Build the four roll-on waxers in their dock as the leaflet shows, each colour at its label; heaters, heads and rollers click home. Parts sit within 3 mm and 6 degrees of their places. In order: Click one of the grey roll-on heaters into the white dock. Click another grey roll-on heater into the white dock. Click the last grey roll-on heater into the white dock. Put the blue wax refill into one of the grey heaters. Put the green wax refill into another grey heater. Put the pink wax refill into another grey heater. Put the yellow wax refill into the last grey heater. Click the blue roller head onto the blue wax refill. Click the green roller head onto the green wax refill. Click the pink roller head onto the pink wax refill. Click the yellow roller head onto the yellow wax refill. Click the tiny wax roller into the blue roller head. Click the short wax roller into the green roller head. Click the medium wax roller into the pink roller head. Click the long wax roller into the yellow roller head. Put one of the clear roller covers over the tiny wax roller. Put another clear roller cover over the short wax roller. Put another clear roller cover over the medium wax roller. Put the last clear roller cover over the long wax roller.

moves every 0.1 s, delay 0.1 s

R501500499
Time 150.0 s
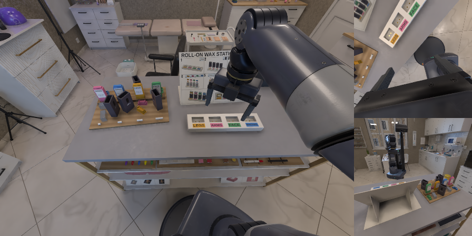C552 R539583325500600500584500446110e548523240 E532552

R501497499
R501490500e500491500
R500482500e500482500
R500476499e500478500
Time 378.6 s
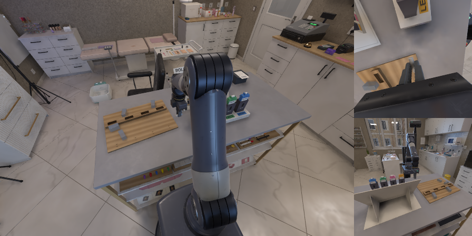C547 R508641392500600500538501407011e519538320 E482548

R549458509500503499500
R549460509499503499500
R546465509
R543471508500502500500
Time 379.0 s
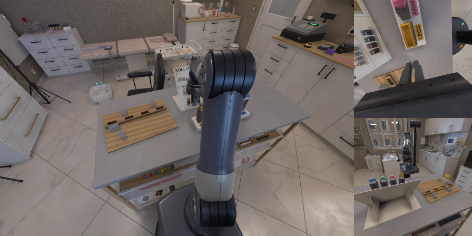C547 R531623396500600500534500406010e527536316 E482548

R536484507500502500500
R529496505500502499500
R517507503
R506511501
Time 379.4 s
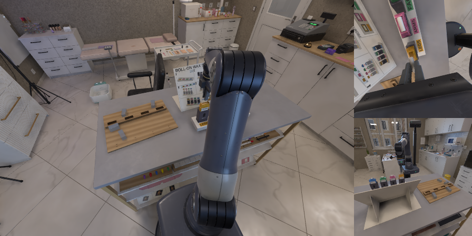C547 R541621398500600500532500405010e532537318 E482548

R501508500
R500503499
hold
hold
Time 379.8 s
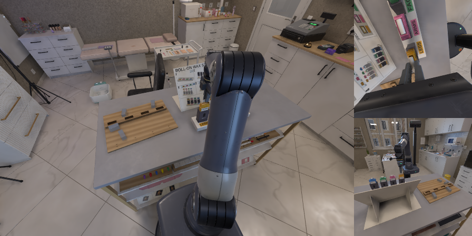C547 R542624398500600500532500405010e532538318 E482548

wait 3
R499500499
R499503500
R499505500
R499505500
R499505499
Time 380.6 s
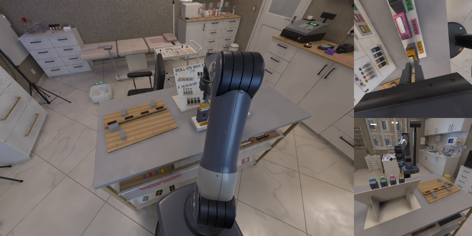C547 R541625398500600500532500405010e532538319 E482548

R500505499
R500505499
R500505499
R500505499
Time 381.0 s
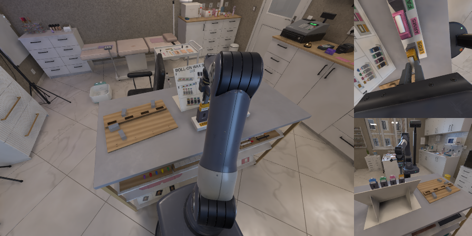C547 R541628398500600500532500405010e532538320 E482548

R500505499
R500505499
R500506499
R500508499
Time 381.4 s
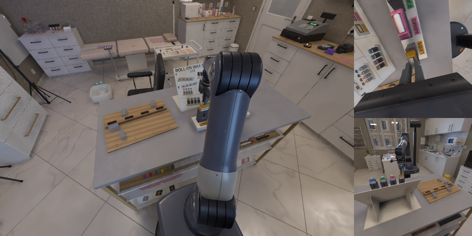C547 R541629399501600500532500405010e532539320 E482548

R500510499
hold
R500509499
R500507499
R500504499
R500502499
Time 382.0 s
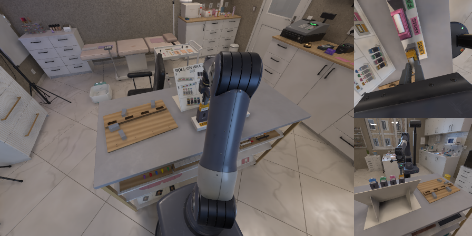C547 R541629399501600500532500405010e532539320 E482548

R500500499
R500499499
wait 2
R500499499500500501510
R500499499500500501508
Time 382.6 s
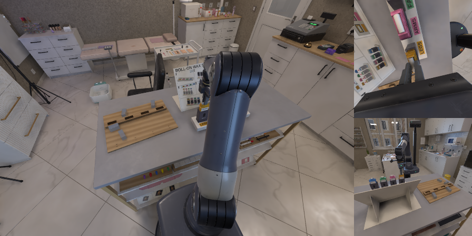C547 R541629398500600500532500405012e532538320 E482548

hold
hold
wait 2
R501497500
R501493500
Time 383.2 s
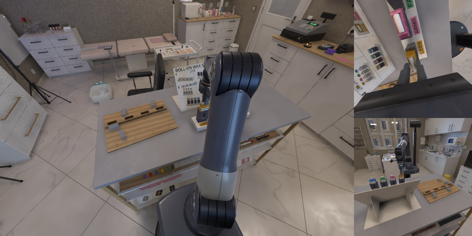C547 R541629398500600500532500405018e532538320 E482548

R500492499
R500494499
R500496499
hold
